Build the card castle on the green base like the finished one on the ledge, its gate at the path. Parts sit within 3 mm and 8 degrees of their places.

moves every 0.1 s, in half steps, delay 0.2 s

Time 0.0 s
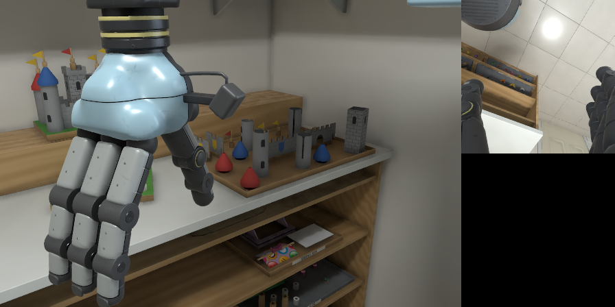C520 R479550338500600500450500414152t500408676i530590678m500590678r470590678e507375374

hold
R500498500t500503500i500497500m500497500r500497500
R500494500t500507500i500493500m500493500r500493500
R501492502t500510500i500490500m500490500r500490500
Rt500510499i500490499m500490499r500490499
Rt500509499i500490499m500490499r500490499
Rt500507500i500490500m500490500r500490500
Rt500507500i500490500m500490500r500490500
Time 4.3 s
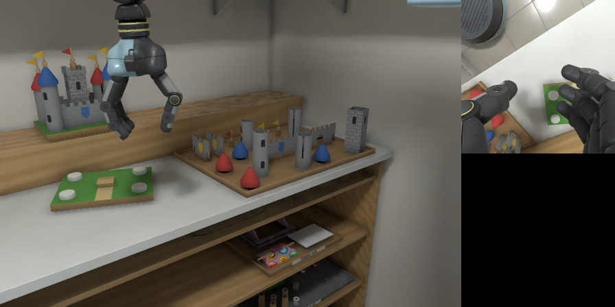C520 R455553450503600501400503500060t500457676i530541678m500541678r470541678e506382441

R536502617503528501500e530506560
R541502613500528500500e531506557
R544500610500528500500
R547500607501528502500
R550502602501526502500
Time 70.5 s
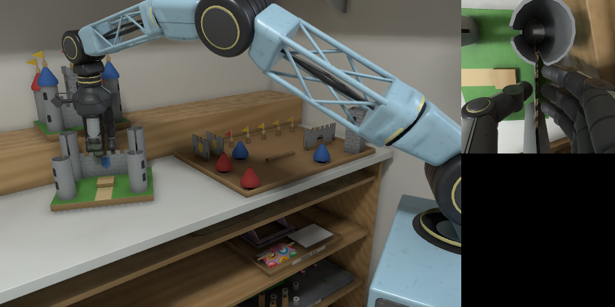C520 R407581507498600508483492598017t500478676i530518678m500518678r470519678e503499436

R594426537501494496500
R609440545500492494500
R617458549501490491500
R620468547501490491500
R622478547501490491500
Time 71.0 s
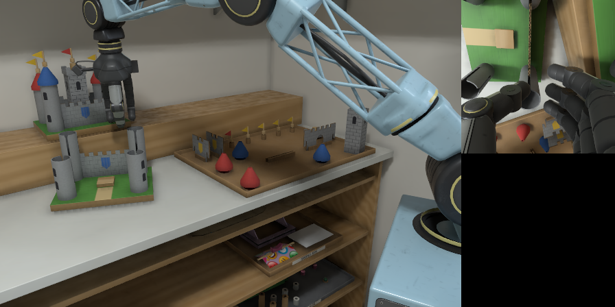C520 R428563516502600508477492597021t500476676i530521678m500521678r470520678e517482436

R625486548503490491500
R625494548503490491500
R624498546503490491500
R627502547503490491500
R624504546503488491500
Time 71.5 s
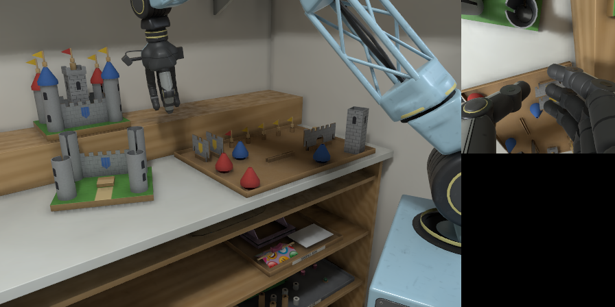C520 R457559527507599511468492595021t500476676i530521678m500521678r470520678e529471435

R626502545505488490500
R626502545505488490500
R625500544505490490500
R625502544504490492500
R625502544504488492500e540480500
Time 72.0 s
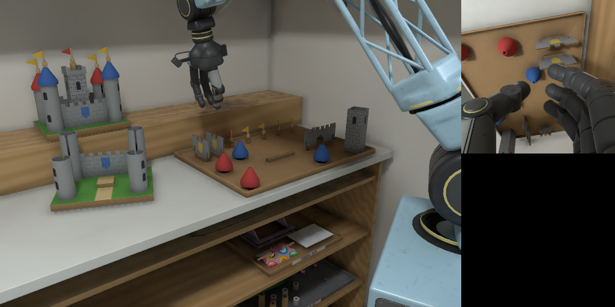C520 R490560539513598515458491590021t500476676i530521678m500521678r470520678e543462436

R628502545504488492500
R624504544505490490500
R624506546506490492500
R624510546506490492500
R625510548504492492500
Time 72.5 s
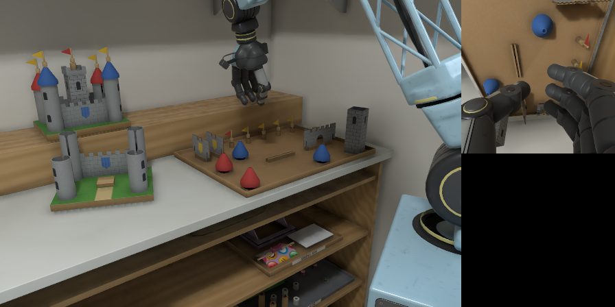C520 R526560552518596521448491585021t500476676i530521678m500521678r470520678e557456437

R625514550504492494500
R624518550504492494500
R618526548504494494500
R609538545503496495500
R585554536
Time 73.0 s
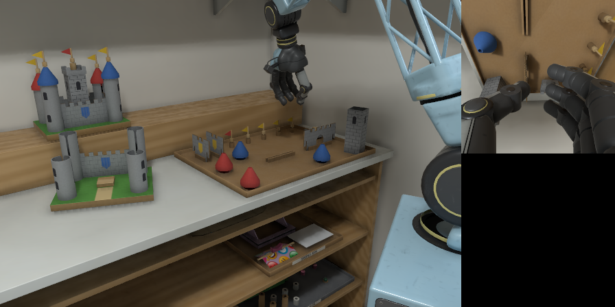C520 R555564563521594526441491580021t500476676i530521678m500521678r470520678e564455441

R558562523502498499500
R526562510
R509552501
R500530500
hold
